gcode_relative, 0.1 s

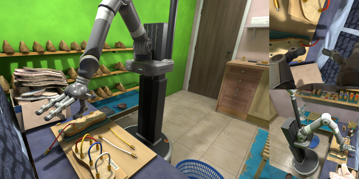R 681 120 131, 49 5 -87, 84 26 48, 49, tips 0 -37 160, 30 125 157, 0 35 162, -30 125 157. Base. Camera 861 732 498, -66 -66 -36, -71 70 3

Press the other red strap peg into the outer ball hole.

G91 G1 X3.8 Y0.6 Z-0.3 A2.5 B1.9 C-7.7 S49.4
